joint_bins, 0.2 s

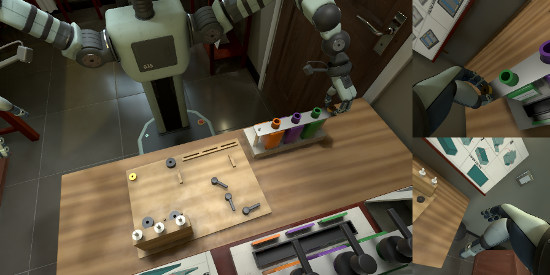R joints 170 36 40 88 77 -27 -37, 474 -328 1139, 1 1 -100, 96 -29 1, 81, tips 13 -10 103, 18 89 104, 3 90 105, -11 90 102. L joints 169 58 5 92 48 -11 -52, 491 508 934, -1 0 -100, -96 -27 1, 18, tips 14 -24 104, 19 -55 105, 5 -54 104, -8 -36 47. Torso joints 597. Base. Camera 852 -3 1536, -52 12 -84, 28 96 -3

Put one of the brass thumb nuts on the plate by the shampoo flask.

128 128 128 128 128 128 128 255 128 128 128 128 128 128 128 128 128 128 128 128 122 133 124 101 108 72 52 10 128 127 127 128 128 128 128 128 128 128 128 128 128 128 128 128
